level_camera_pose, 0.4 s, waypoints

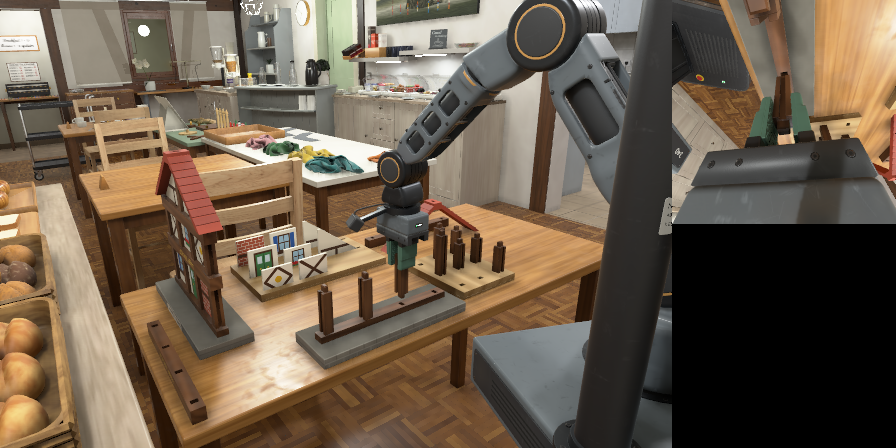R 115 386 867, 0 100 0, -54 0 84, 20. Base. Camera 521, -1 33 94, 100 4 0
R529596467500600500446500584020 B500500500

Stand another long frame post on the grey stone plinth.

R529597467500600500446500584000
